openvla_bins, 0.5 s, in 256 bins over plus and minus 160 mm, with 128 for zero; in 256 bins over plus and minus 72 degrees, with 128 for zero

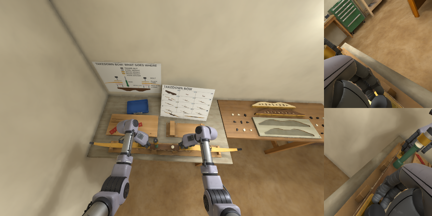R 175 273 835, 1 54 84, -100 9 -4, 39, tips 15 19 124, 23 74 125, 5 74 125, -11 40 66, -27 37 59. L -136 262 843, 0 52 85, -92 -33 20, 39, tips 15 -19 124, 23 -74 125, 5 -73 125, -11 -40 66, -27 -38 59. Base. Head 0 58. Camera 968, 0 -53 -85

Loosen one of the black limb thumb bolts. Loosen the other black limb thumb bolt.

127 128 128 128 178 207 77 128 133 128 128 125 128 128 125 128 128 128 128 128 128 128 129 127 128 128 177 206 76 128 123 128 128 131 128 128 131 128 128 128 128 128 128 128 128 128 128 128 128
